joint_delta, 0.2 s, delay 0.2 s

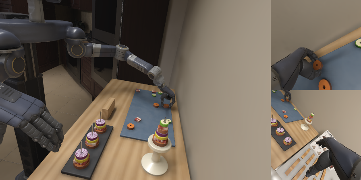R joints 76 82 -42 82 90 -103 -24, 443 -432 273, -1 1 -100, 88 48 0, 96, tips 15 -12 123, 21 106 124, 4 106 125, -13 107 122, -28 104 102. L joints 42 85 -100 59 63 -51 49, 679 339 33, 0 0 -100, -95 -33 0, 30, tips 15 -22 125, 24 -68 125, 6 -68 125, -10 -40 64, -21 -39 58. Torso joints 581. Base. Camera 717 -625 542, -24 88 -42, 94 32 12

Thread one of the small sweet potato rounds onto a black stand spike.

R501498499501499501499500 L500563524591510421562485t501489498i499505499m500504499r500500496l501499497 T501 B500500500
